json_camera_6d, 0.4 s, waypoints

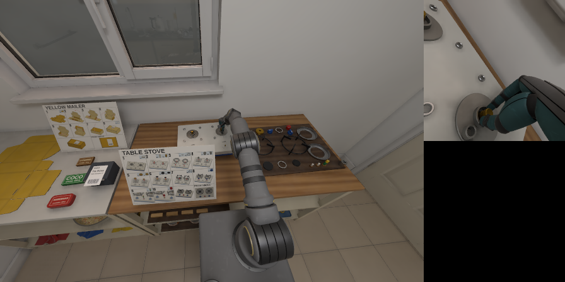R 67 -84 958, 0 66 75, -35 -71 62, 4, tips 13 27 105, 14 51 107, 5 37 60. Base. Head -6 49. Camera 753, 0 -66 -75
{"arm": {"position": [0.067, -0.084, 0.958], "rotation": [-0.937, 0.263, -0.229, -0.349, -0.707, 0.615], "gripper": 0.004, "thumb": [0.013, 0.027, 0.105], "index": [0.014, 0.051, 0.107], "middle": [0.005, 0.037, 0.060]}, "base": [0.000, 0.000, 0.000], "head": [-0.099, 0.851]}

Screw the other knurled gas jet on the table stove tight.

{"arm": {"position": [0.067, -0.084, 0.958], "rotation": [-0.937, 0.263, -0.229, -0.348, -0.706, 0.616], "gripper": 0.007, "thumb": [0.005, 0.026, 0.105], "index": [0.022, 0.052, 0.106], "middle": [0.005, 0.037, 0.059]}, "base": [0.000, 0.000, 0.000], "head": [-0.100, 0.850]}
